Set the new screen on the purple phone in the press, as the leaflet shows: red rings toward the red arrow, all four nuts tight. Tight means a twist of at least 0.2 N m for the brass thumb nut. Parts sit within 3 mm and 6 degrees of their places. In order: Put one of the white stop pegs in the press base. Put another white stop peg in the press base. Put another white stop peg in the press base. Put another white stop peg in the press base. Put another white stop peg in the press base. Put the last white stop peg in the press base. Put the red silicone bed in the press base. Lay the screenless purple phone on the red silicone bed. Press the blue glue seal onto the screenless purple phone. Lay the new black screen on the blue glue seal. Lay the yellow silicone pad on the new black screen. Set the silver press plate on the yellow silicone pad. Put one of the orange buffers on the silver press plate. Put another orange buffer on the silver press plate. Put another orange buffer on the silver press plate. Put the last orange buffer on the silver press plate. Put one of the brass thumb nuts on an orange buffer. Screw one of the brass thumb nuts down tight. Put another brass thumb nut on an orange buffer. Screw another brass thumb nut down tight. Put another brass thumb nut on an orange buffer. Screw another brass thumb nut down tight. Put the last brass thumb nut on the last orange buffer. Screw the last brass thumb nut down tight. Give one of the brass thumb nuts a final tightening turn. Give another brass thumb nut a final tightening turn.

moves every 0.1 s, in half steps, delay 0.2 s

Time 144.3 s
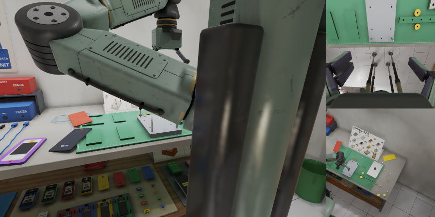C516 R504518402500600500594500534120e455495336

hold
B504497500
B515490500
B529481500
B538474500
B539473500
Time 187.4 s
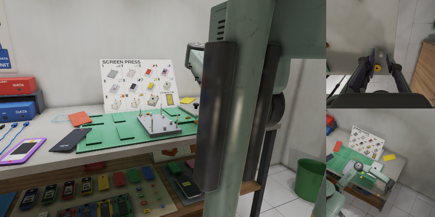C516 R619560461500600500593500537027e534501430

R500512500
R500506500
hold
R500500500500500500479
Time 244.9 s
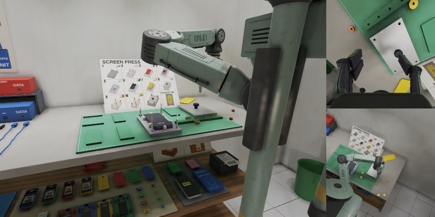C516 R561540471500600500402500518084e495494409

B505479500
B503484500
B502489500
hold
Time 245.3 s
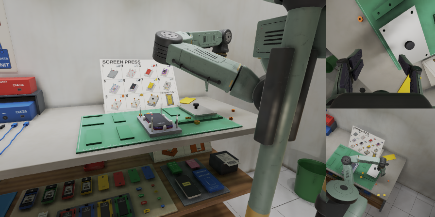C516 R570540477500600500402500518084e504494415

hold
hold
hold
hold
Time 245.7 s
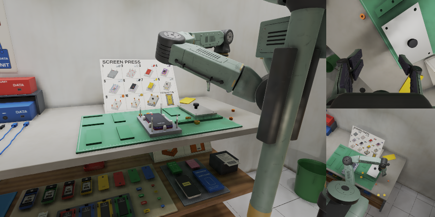C516 R571540478500600500402500518084e507494417

R493504517500502500504
R483508536500504500500
R473512562500508500500
R463516580500510500500
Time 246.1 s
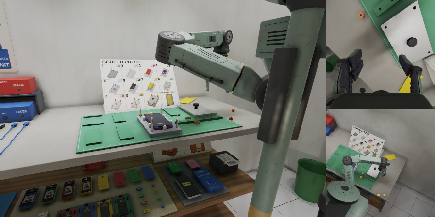C516 R571540480500600500402500519087e507494417

R459518591500512500500
R459520591502512501500
R458520593502512501500
R457520595502510501500
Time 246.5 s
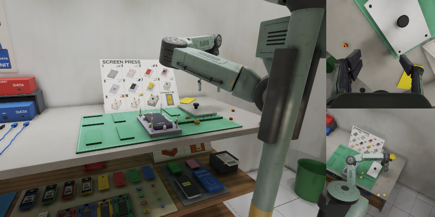C516 R563544497501600499404501526088e510498424

R458518593502510501500
R458518593502512501500
R457518595504512502500
R458520593504512502500
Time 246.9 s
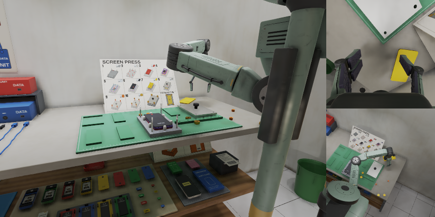C516 R554547516501600498406502534088e517501434

R458518593504512501500
R462518588504512502500
R470514568503508503500
R479508547503506503500
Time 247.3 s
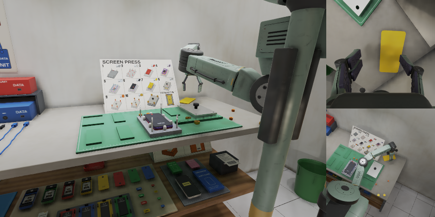C516 R546551535501600499409502542088e530505447

R490502524
R496500509
hold
hold
